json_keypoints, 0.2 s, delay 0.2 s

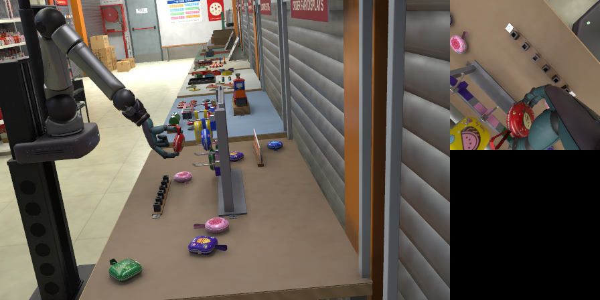R 515 -195 182, 96 4 -28, -27 -18 -95, 63, tips 16 8 125, 24 86 125, 6 85 125, -10 42 56, -22 42 51. Base. Camera 702 -1714 617, -1 95 -30, 100 -1 -9
{"arm": {"points": [399.5, -199.9, 215.3, 525.7, -187.7, 220.7, 503.4, -202.6, 142.5], "thumb": [15.5, 7.9, 124.5], "index": [24.0, 85.8, 125.4], "middle": [6.1, 85.3, 125.2], "ring": [-9.8, 42.4, 55.9], "little": [-21.8, 41.7, 51.0]}, "base": [0.0, 0.0, 0.000]}

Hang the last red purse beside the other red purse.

{"arm": {"points": [413.7, -164.7, 245.2, 531.4, -125.2, 256.4, 528.7, -157.5, 197.6], "thumb": [16.3, 23.7, 123.5], "index": [23.2, 78.1, 125.4], "middle": [6.1, 77.7, 124.2], "ring": [-10.0, 42.3, 56.0], "little": [-21.4, 41.7, 51.2]}, "base": [0.2, 0.1, 0.000]}
